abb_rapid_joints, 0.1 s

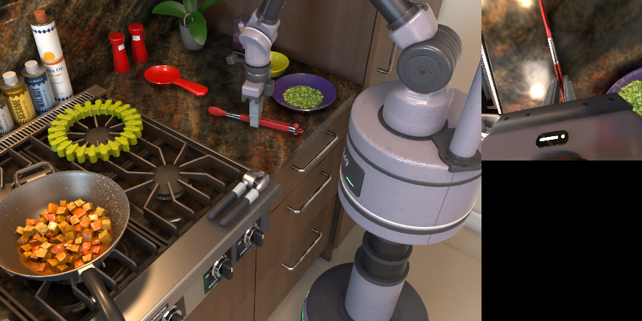R joints 36 43 116 -6 25 -15, 361 -243 927, 0 0 -100, -47 -88 0, 11. Torso joints 241. Camera 555 896 1809, -10 -74 -67, -99 13 0
MoveAbsJ [36.3,42.8,115.8,-5.9,24.6,-15.0], vmax, fine, tool0;
g_MoveTo 11.1;
Set_torso [241.0];

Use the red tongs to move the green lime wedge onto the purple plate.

MoveAbsJ [36.3,42.1,116.0,-6.1,25.2,-15.2], vmax, fine, tool0;
g_MoveTo 0.1;
